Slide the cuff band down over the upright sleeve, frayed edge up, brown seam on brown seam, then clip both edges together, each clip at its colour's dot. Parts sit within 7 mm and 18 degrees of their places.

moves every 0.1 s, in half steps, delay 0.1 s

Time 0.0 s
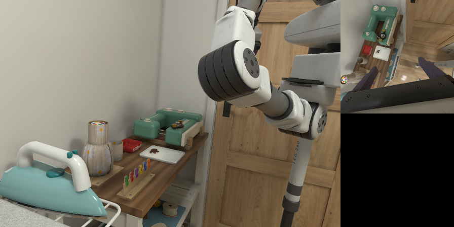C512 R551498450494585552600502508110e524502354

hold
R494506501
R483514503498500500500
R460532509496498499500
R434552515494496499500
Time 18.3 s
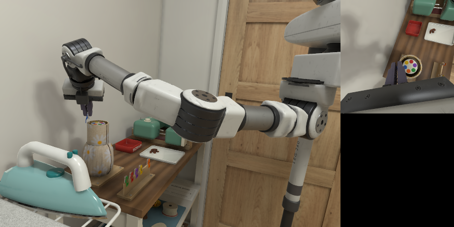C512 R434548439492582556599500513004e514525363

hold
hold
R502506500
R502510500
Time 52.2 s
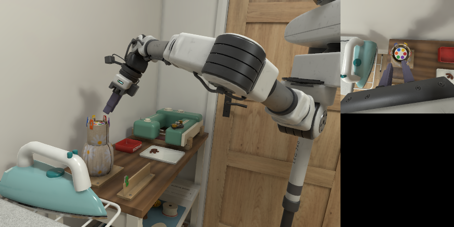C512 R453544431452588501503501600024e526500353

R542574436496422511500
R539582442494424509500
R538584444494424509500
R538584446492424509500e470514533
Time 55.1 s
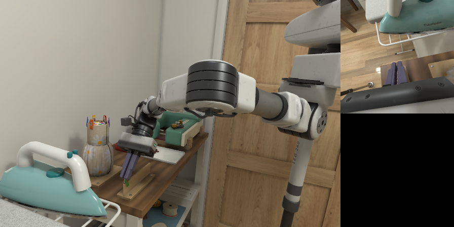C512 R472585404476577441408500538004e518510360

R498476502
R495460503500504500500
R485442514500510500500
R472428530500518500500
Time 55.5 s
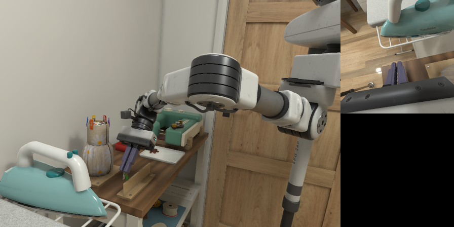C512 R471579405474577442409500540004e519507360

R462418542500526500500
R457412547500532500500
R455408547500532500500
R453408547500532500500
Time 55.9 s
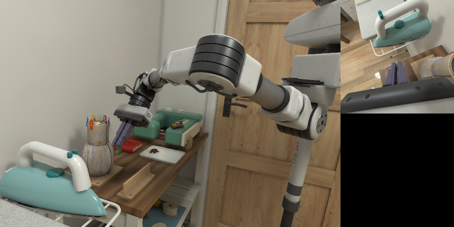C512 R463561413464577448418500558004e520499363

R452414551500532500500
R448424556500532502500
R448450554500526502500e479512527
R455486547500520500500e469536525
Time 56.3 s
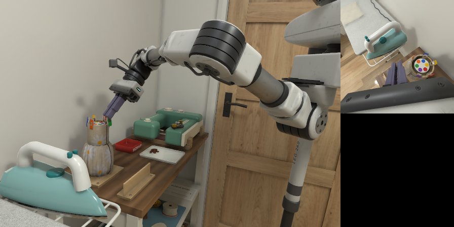C512 R451543426452577459435500576004e519493370

R468514533500512500500
R483518515
R497512504
hold
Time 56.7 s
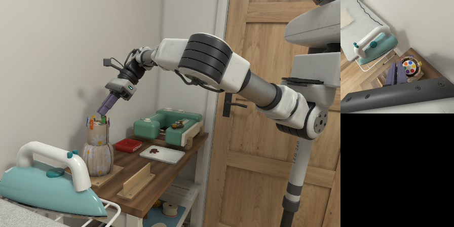C512 R447545430450577461439500579004e516497373

hold
hold
R498504498
R498508498
R498510498
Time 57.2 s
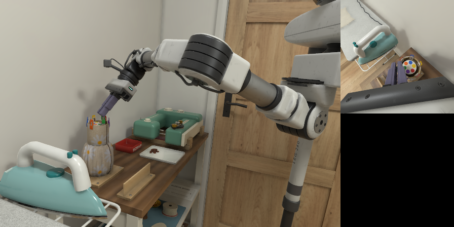C512 R447546430450577461439500579004e516498372

R500510500
R500512500
R500512500
R500508500
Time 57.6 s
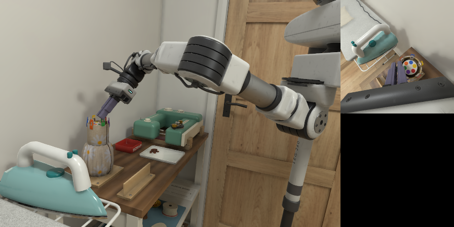C512 R447548430450577461439500579004e516499372

hold
hold
R500504500
R500510500
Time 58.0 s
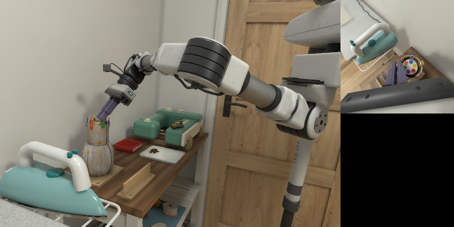C512 R447549430450577461439500579004e516499372

R500510502
R500504502500500500512
R500502500
hold
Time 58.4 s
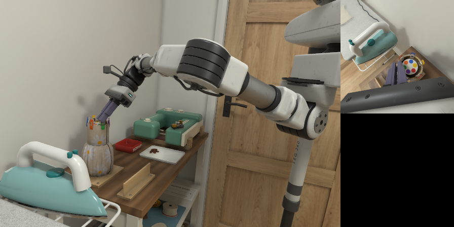C512 R447551430450577461439500579004e515500372

hold
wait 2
R500498500
R500492500
R502482500500502500540
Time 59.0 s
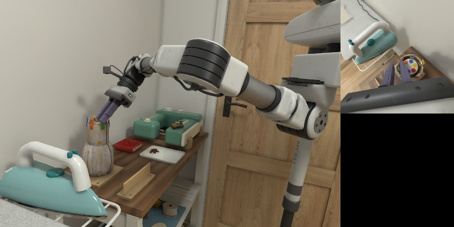C512 R447551430450577461439500579016e515500372

R511466498500510500540
R525452496500520500540
R545450496500536500540e539482442
R560454494500550500540e541514420
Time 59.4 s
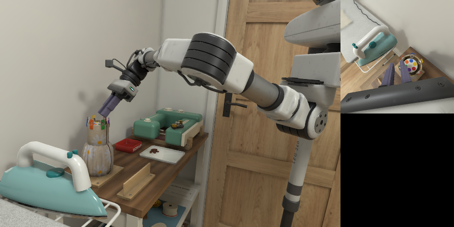C512 R449544430447577465445500584018e518496369

R560460492500550500527e541526418
R552466493500544500500
R535478496498530500500
R521488498498518500500
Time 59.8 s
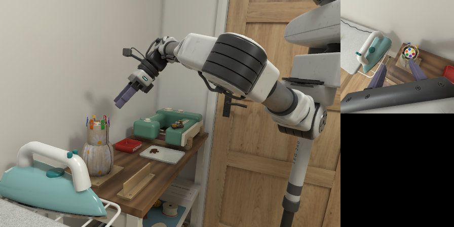C512 R461535429438577485477500597060e527499353

R508496499
hold
hold
hold
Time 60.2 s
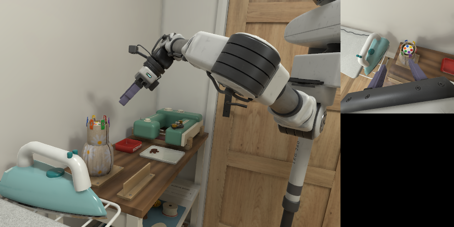C512 R464533428437577490485501599060e530499350

R500500500
hold
hold
hold
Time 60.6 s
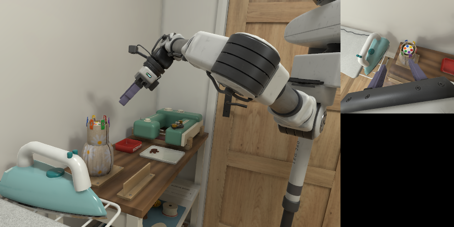C512 R464533428437577490485501599060e529499350

hold
hold
hold
hold
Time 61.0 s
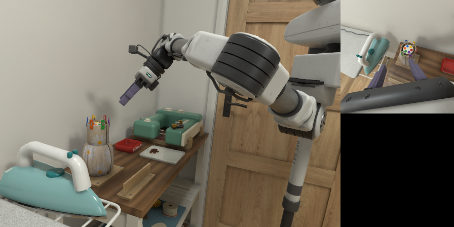C512 R464533428437577490485501599060e529499350

done
